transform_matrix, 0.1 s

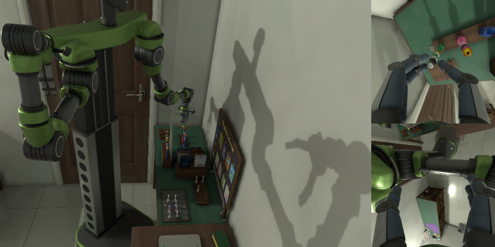R 189 -403 1703, -23 36 -90, 56 -71 -42, 126, tips 0 -75 146, 12 74 147, -12 74 147. L 47 707 889, -6 24 -97, 20 -95 -25, 17, tips 0 18 146, 12 -16 146, -12 -17 146. Base. Camera 1021 -940 2165, -42 71 -56, 83 55 9
right matrix: 0.794 0.565 -0.226 0.189 0.606 -0.708 0.363 -0.403 0.045 -0.425 -0.904 1.703; gripper: 0.126; thumb: 0.000 -0.075 0.146; index: 0.012 0.074 0.147; middle: -0.012 0.074 0.147
left matrix: 0.978 0.203 -0.055 0.047 0.210 -0.946 0.245 0.707 -0.003 -0.251 -0.968 0.889; gripper: 0.017; thumb: 0.000 0.018 0.146; index: 0.012 -0.016 0.146; middle: -0.012 -0.017 0.146
base: 0.000 0.000 0.000

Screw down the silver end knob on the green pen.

right matrix: 0.794 0.565 -0.225 0.188 0.606 -0.707 0.363 -0.403 0.046 -0.425 -0.904 1.703
left matrix: 0.634 0.750 -0.189 0.050 0.773 -0.615 0.155 0.707 0.000 -0.244 -0.970 0.889; gripper: 0.018; index: 0.012 -0.017 0.146; middle: -0.012 -0.016 0.146
